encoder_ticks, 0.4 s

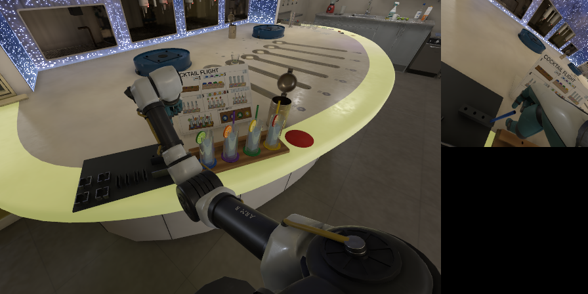R joints 55 -3 75 -15 -94 16, 649 -239 192, -1 0 -100, 94 -33 -1, 12, tips 15 27 124, 15 67 125, 6 43 74, -10 40 66, -22 40 59. Torso joints 405. Base. Head -35 41. Camera 66 -52 595, 60 -43 -67, -58 -81 1
2675,2011,2901,1883,974,2226,12,15,27,124,15,67,125,6,43,74,-10,40,66,-22,40,59,405,0,0,2048,1644,2519

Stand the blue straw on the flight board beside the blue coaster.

2674,2011,2902,1883,973,2226,7,15,31,124,15,64,125,6,43,74,-10,40,65,-22,40,59,405,0,0,2048,1646,2518
